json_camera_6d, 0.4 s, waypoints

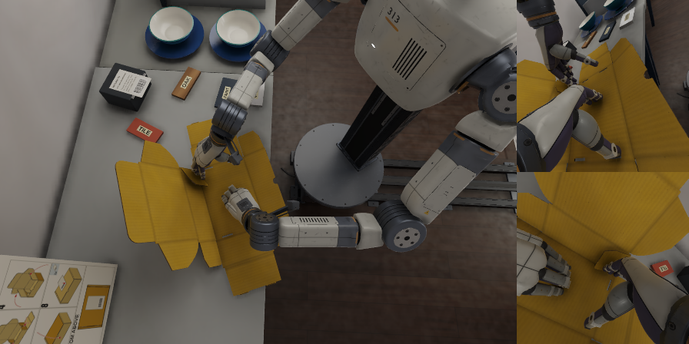R -120 -9 952, 23 39 89, -93 35 8, 96, tips 16 -12 123, 21 104 125, 4 106 126, -13 107 122, -28 104 102. L -38 105 951, -5 29 95, 53 82 -23, 96, tips 15 12 122, 21 -104 125, 4 -107 125, -13 -107 122, -28 -104 102. Base. Camera 1728, 1 -33 -95
{"right": {"position": [-0.120, -0.009, 0.952], "rotation": [0.279, 0.851, -0.445, -0.934, 0.349, 0.083], "gripper": 0.096, "thumb": [0.016, -0.012, 0.123], "index": [0.021, 0.104, 0.125], "middle": [0.004, 0.106, 0.126], "ring": [-0.013, 0.107, 0.122], "little": [-0.028, 0.104, 0.102]}, "left": {"position": [-0.038, 0.105, 0.951], "rotation": [0.846, -0.496, 0.195, 0.531, 0.817, -0.226], "gripper": 0.096, "thumb": [0.015, 0.012, 0.122], "index": [0.021, -0.104, 0.125], "middle": [0.004, -0.107, 0.125], "ring": [-0.013, -0.107, 0.122], "little": [-0.028, -0.104, 0.102]}, "base": [0.000, 0.000, 0.000]}

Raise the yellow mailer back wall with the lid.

{"right": {"position": [-0.126, -0.034, 0.939], "rotation": [0.263, 0.839, -0.475, -0.925, 0.359, 0.121], "gripper": 0.073, "thumb": [0.015, 0.005, 0.124], "index": [0.021, 0.093, 0.125], "middle": [0.004, 0.093, 0.125], "ring": [-0.013, 0.095, 0.122], "little": [-0.028, 0.096, 0.106]}, "left": {"position": [-0.034, 0.110, 0.963], "rotation": [0.843, -0.507, 0.181, 0.538, 0.809, -0.238], "gripper": 0.087, "thumb": [0.019, 0.008, 0.123], "index": [0.021, -0.106, 0.125], "middle": [0.005, -0.095, 0.127], "ring": [-0.013, -0.106, 0.122], "little": [-0.029, -0.105, 0.102]}, "base": [0.000, 0.000, 0.000]}
